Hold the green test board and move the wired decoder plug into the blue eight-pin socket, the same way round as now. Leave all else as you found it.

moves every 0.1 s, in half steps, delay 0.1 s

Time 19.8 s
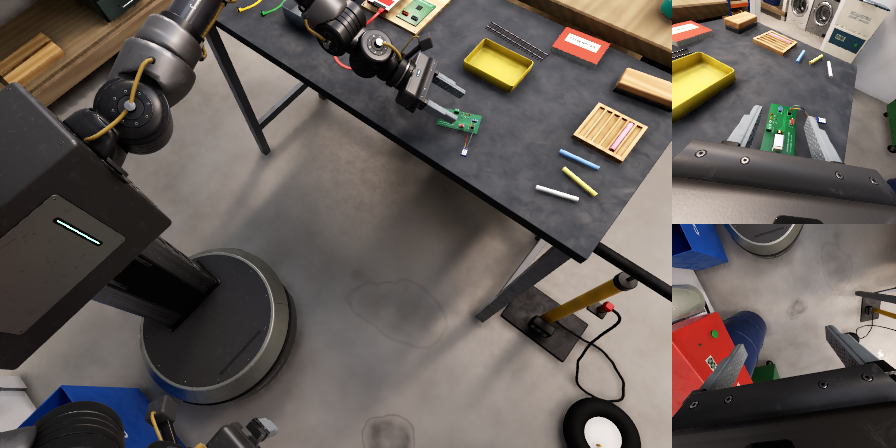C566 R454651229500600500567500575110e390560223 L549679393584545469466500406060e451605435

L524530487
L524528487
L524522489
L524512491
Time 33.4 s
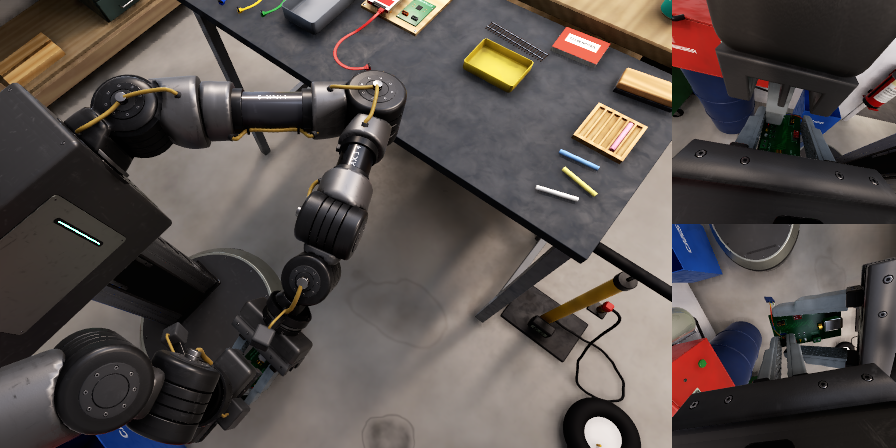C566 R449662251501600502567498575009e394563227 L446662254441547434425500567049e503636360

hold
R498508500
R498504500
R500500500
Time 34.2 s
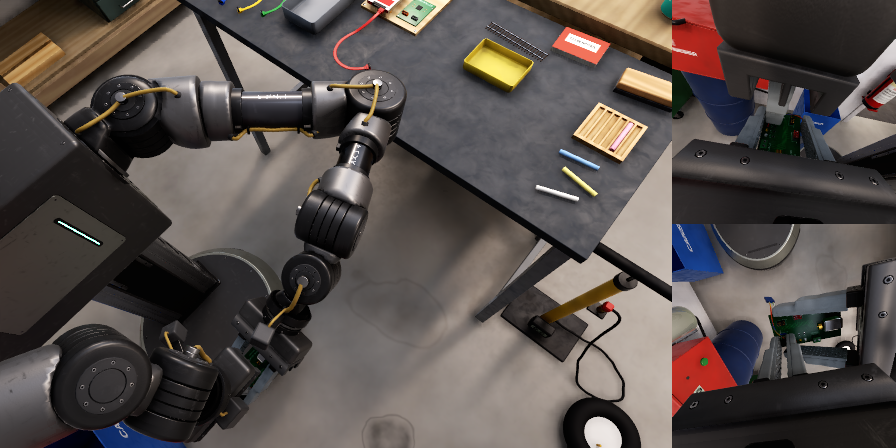C566 R449661251501600501567499574009e393563228 L446661254441545434426500567049e502636361

hold
R500500500
R500504500500500500510
R500504500500500500505
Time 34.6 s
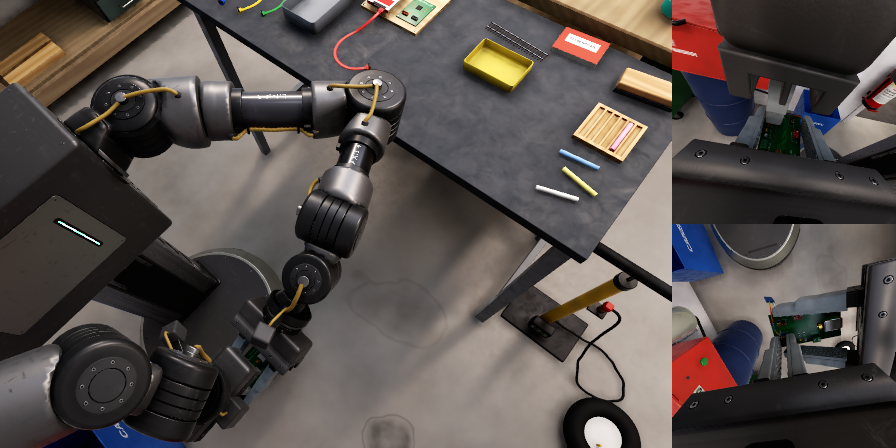C566 R449661251501600501567499575013e394563228 L446661254441545434425500567049e502636361

hold
hold
R498500500
hold
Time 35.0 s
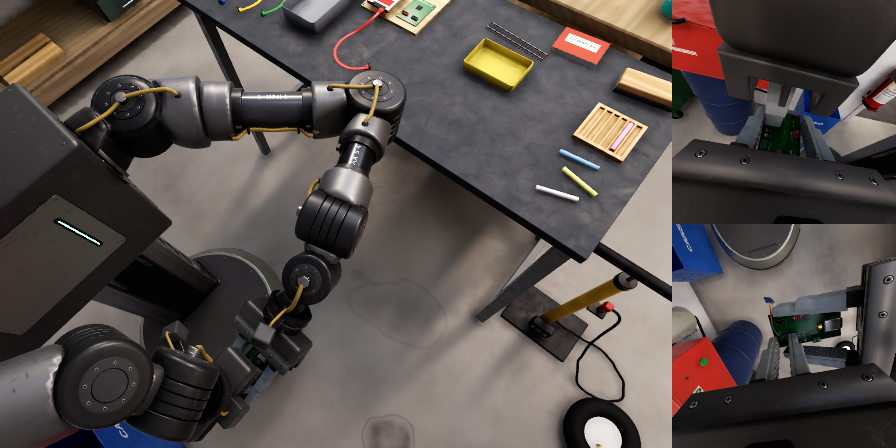C566 R449661251501600501567499575014e394563228 L446661254441546434425500567049e502636361

hold
R500496500
R500488500
R500476500
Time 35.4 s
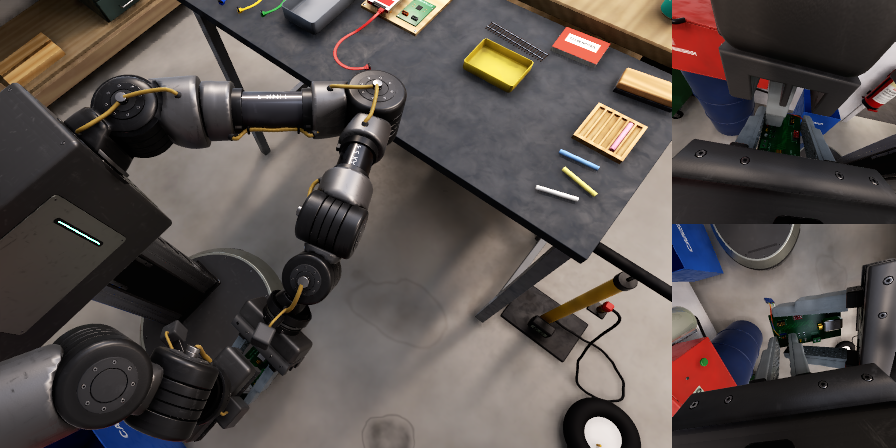C566 R449660251501600501567499575014e393562228 L446661254441545434425500567049e502636361

R498462500 L502500502500498500500
R498446500 L510500506500494500500
R500434500 L524500515500490500500
R500428500 L543500527500482500500
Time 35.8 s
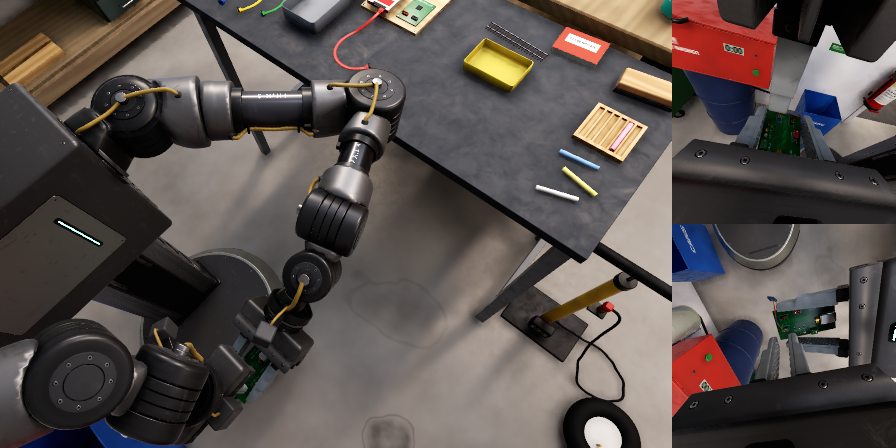C566 R449651251501600501567499575014e390558229 L448662255443545432423500564049e502636363

R500430500 L563502540500474500500
R500446502 L580504553500466500500
R500464502 L592506561500460500500
R500484500 L598506565500458500500
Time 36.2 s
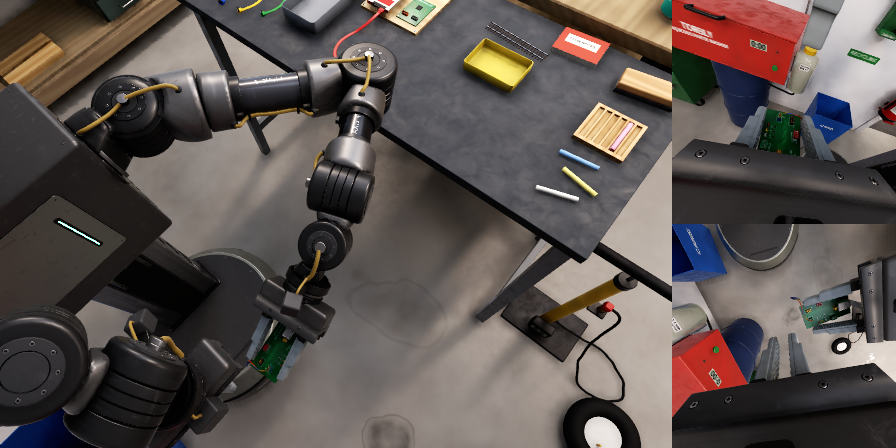C566 R449641251501600501567499575014e386553232 L462662264458546422412500547049e498635381

L598504569500458500500
L598504571500458500500
R498500500 L596504573500458500500
L595504577500458500500
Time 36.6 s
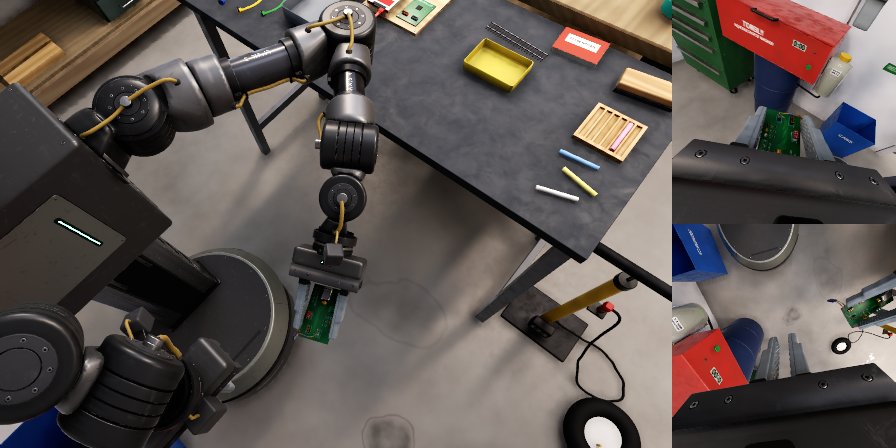C566 R449640251501600501567499575014e386552232 L481663277481545413402499521049e490630401

L595504581500458498500
L595506583500458498500
L593506585500458500500
L593506589500458500500
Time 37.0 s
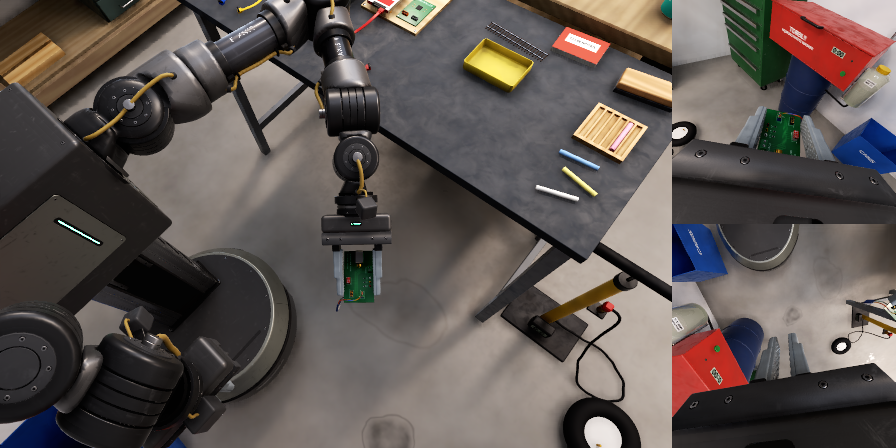C566 R449640251501600501567499575014e386552232 L498664293505546411400500494049e479623415

L591504591498458500500
L589504593500458500500
L585504595500460500500e453470540
L587504599500460500500
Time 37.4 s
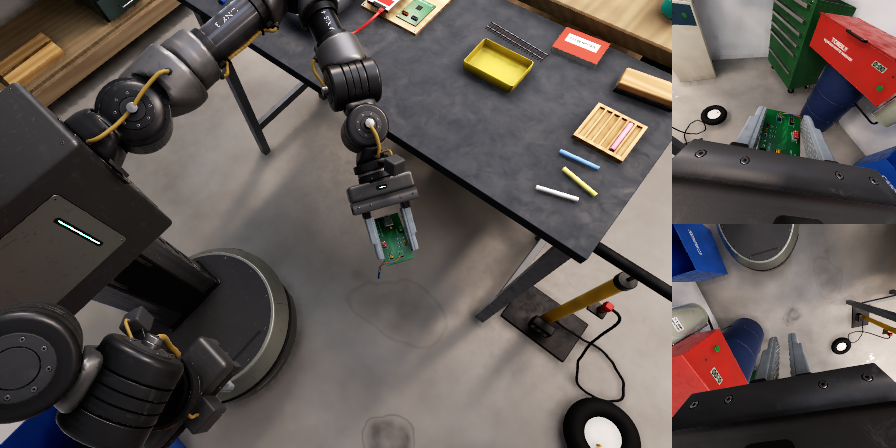C566 R449640251501600501567499575014e386552232 L515665311529545416405500468049e470615424

L583504599500460500500
L581504603500458500500
L577504603500458498500
L574504605500460498500
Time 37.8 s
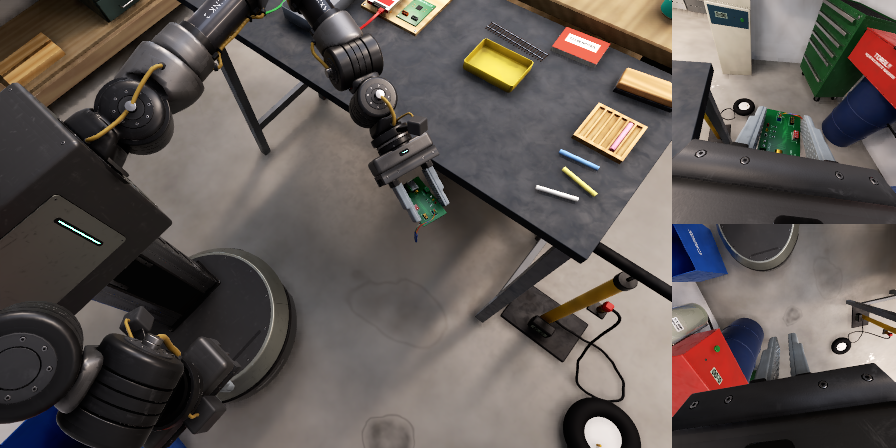C566 R449640251501600501567499575014e386552232 L530666330550545426417500444049e462610429

L574504609500460500500
L570504610500460500500e473490515
L568504612500458500500
L564504614500458500500
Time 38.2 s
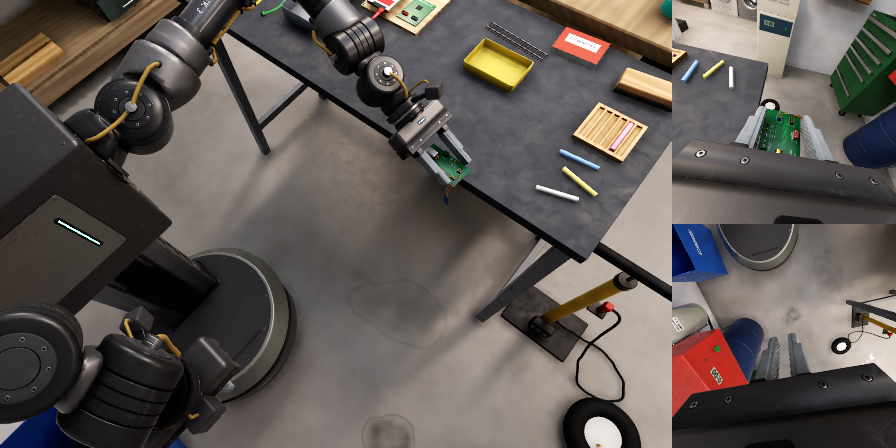C566 R449640251501600501567499575014e386552232 L544667351567545441434500425049e457607432

L560506614500460500500
L552510610500462500500
L543520602502466500500
L529532587502472500500
